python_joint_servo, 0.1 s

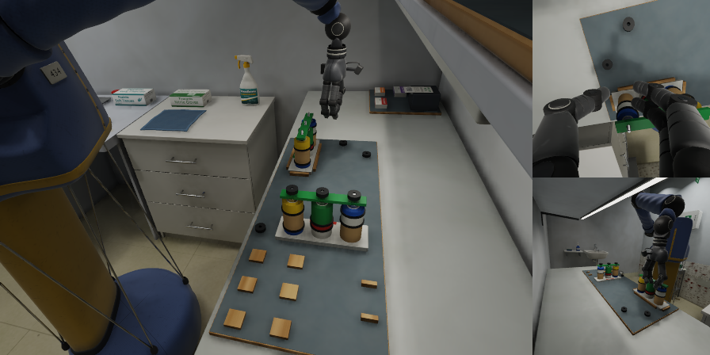R joints 109 -2 -128 66 -61 33 -72, 924 87 168, -1 0 -100, -62 -78 1, 36, tips 0 -30 177, 15 28 178, -15 28 178. Torso joints 704. Camera 560 -896 600, 9 82 -56, 98 -16 -8
arm.servo_j([1.902, -0.028, -2.241, 1.148, -1.071, 0.571, -1.261])
arm.gripper.move(0.036)
arm.move_thumb(0.000, -0.030, 0.177)
arm.move_index(0.015, 0.028, 0.178)
arm.move_middle(-0.015, 0.028, 0.178)
torso.move(0.704)

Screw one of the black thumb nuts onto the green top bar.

arm.servo_j([1.843, -0.061, -2.232, 1.039, -1.106, 0.560, -1.335])
arm.move_thumb(0.000, -0.031, 0.176)
arm.move_index(0.015, 0.029, 0.178)
